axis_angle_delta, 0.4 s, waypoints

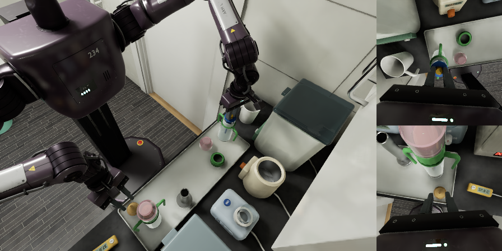R 407 -185 84, 42 5 -91, 12 -99 0, 30. L 511 285 169, 0 0 -100, -37 -93 0, 18. Base. Camera 654 -191 775, -33 45 -83, 79 62 2

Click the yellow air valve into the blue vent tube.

right position: 0.0 0.0 0.0; rotation: 0.91 0.41 0.03 0.1
left position: 0.0 0.1 -0.8; rotation: -0.24 -0.97 0.04 0.1; gripper: 0.0
base: 0.0 0.0 0.0
